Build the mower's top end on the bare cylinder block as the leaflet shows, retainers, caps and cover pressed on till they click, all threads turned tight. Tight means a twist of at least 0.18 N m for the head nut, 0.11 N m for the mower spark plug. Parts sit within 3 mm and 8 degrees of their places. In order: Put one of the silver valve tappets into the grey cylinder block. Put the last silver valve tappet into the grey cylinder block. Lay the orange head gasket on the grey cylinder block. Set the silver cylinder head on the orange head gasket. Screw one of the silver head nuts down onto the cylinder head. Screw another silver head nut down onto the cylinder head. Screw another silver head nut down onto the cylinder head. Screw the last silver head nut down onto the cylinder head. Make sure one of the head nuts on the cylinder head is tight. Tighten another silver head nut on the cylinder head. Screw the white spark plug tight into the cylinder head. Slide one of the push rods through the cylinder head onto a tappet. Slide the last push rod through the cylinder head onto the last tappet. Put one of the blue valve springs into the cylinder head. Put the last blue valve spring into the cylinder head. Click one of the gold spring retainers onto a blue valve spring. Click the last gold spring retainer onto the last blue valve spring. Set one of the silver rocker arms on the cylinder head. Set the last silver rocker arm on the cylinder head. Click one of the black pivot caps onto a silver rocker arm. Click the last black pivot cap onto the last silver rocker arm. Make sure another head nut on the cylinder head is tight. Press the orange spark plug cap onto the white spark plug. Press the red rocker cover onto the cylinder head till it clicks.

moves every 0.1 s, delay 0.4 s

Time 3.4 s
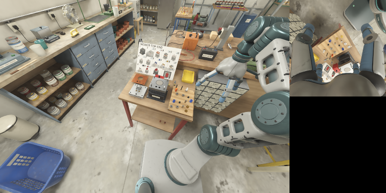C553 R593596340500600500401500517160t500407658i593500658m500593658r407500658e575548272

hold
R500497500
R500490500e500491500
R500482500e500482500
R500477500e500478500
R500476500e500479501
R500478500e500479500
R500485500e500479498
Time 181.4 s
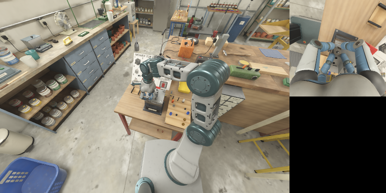C553 R501644359500600500567500574032t500475657i526500658m500526658r475500657e546554309

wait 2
R501490500
R502478500500497500500t500499500r499500500
R510466500500490500500
R521460501500483500500i501500500m500501500
R539468504500477500500r499500500
R554483505499473499500t500499500r499500500
R562499505499470499500m500501500
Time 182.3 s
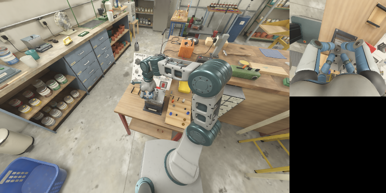C553 R501640359500600500566500575032t500475657i526500658m500525658r475500657e547553307

R562512505500469500500t500499500i501500500m500501500r499500500
R559523504500468500500
R556530504500467499500t500499500i501500500m500501500r499500500
R551537504500467499500r499500500
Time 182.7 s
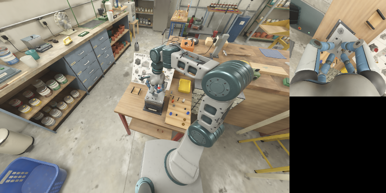C553 R516627360500600500539500592034t500474657i526500658m500526658r474500658e557550301

R546544504500467500500t500499500i501500500m500501500r499500500
R537551503500469500500r499500500
R528555502500471499500t500499500i501500500m500501500r499500500e507514518
R516554501501475499500r499500500
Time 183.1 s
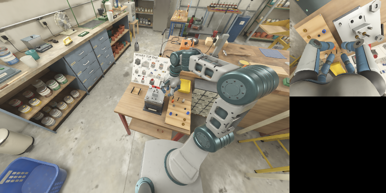C553 R542635362500600500493500600035t500473657i527500658m500527658r473500658e566550297

R508550500501480500500t500499500i501500500m500501500r499500500
R502539501501488500500
R500526501501494500500
R500512500
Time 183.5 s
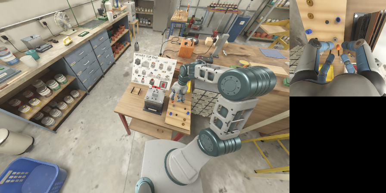C553 R558657363500600499449501586037t500472657i528500658m500528658r472500658e571555303

hold
hold
hold
R500506500t500501500i499500500m500499500r501500500
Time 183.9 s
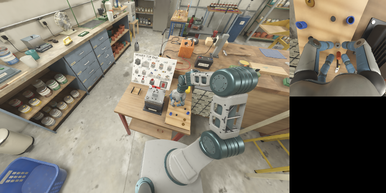C553 R561674364500600500433500574039t500471657i529500658m500529658r471500658e571560311

R500513500i498500500
R500516500t500504499i493500498m500493498r506500498
R499515500t500503500i497500500m500497500r503500500
R500512499t500503499i494500498m500494498r506500498
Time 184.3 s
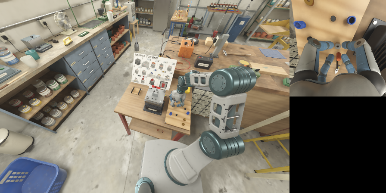C553 R561675364500600500432500574039t500471657i529500658m500529658r471500658e570561311

R500508499t500499500i501500500m500501500r499500500
R500504500t500500501r499500500
Rt500500501m500502501r498500501
hold
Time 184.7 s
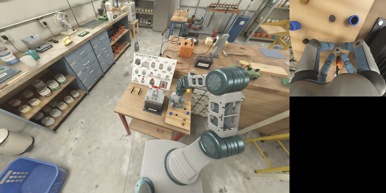C553 R561681364500600500432500574032t500474657i525500657m500525657r475500657e570563315

Rt500505500i496500501m500496501r503500501
Rt500506500i496500500m500495500r504500500
Ri495500500m500495500r505500500
Rt500506500i495500500m500494500r505500500
Rt500503500i495500500m500494500r505500500
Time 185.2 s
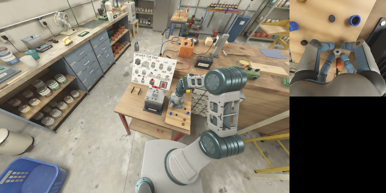C553 R561683363500600500432500574032t500474658i525500657m500525657r474500657e569564316

Rt500500499i498500500m500500499r505500500
Rt500505497i494500497m500492496r506500497
Rt500510495i487500493m500485492r512500493
Rt500514494i481500490m500480490r518500490
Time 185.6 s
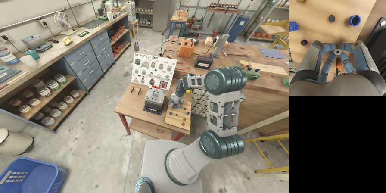C553 R561683364500600500432500574022t500480658i521500658m500521658r479500657e569564316

hold
Rt500512494r517500491
hold
hold
